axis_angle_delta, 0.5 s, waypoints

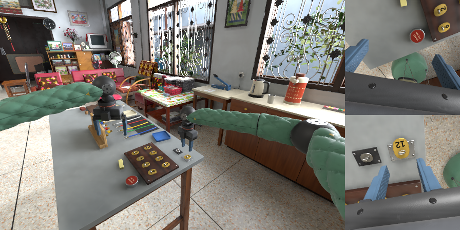R 915 -75 84, 0 0 -100, -75 -66 1, 48. L 764 282 267, 0 0 -100, 0 -100 0, 110. Camera 158 3 617, 92 1 -40, 1 -100 0

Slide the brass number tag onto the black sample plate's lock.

right position: 0.2 0.1 -1.5; rotation: 0.04 -0.35 -0.94 1.2
left position: 0.0 0.0 0.0; rotation: 0.37 -0.92 0.15 0.1
